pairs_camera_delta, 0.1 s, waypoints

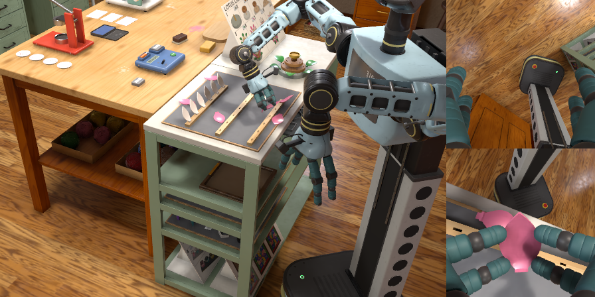R 173 -143 1889, 51 82 25, -11 35 -93, 23, tips 19 -20 108, 19 20 108, -19 18 108, -19 -18 108. L 182 66 1156, -3 81 59, -48 -53 70, 112, tips 19 66 131, 19 -66 131, -19 -66 131, -19 66 131. Base. Camera 1918, 3 -81 -59

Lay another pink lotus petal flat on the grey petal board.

R: position x=+26 y=-5 z=+0 rotation rx=+8.0 ry=+22.6 rz=-2.2 grip=-4 thumb thumb_x=+0 thumb_y=+2 thumb_z=-2 index index_x=+0 index_y=-3 index_z=-2 middle middle_x=+0 middle_y=-2 middle_z=-1 ring ring_x=+0 ring_y=+3 ring_z=-1 | L: position x=+0 y=+0 z=+0 rotation rx=-0.1 ry=+0.3 rz=+0.1 | base forward=+0 left=+1 turn_left=+0.0
